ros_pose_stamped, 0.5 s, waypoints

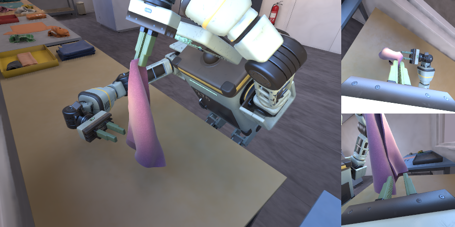R 615 55 190, -39 92 5, 92 39 0, 29. L 539 115 441, 42 0 -91, 30 -94 15, 4. Base. Camera 750 516 626, -48 -63 -61, -80 60 0
right_pose: {position: {x: 0.6154, y: 0.0549, z: 0.1905}, orientation: {x: -0.380, y: -0.577, z: -0.400, w: 0.602}}
right_gripper: {position: 0.0287}
left_pose: {position: {x: 0.5388, y: 0.1153, z: 0.4407}, orientation: {x: 0.962, y: 0.166, z: 0.213, w: 0.039}}
left_gripper: {position: 0.0043}
base: {forward: 0.0000, left: 0.0000, turn_left: 0.000}

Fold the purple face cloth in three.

right_pose: {position: {x: 0.6018, y: 0.0801, z: 0.1905}, orientation: {x: -0.381, y: -0.576, z: -0.401, w: 0.602}}
left_pose: {position: {x: 0.5388, y: 0.1155, z: 0.4406}, orientation: {x: 0.962, y: 0.167, z: 0.213, w: 0.039}}
left_gripper: {position: 0.0027}
base: {forward: 0.0000, left: -0.0004, turn_left: -0.001}
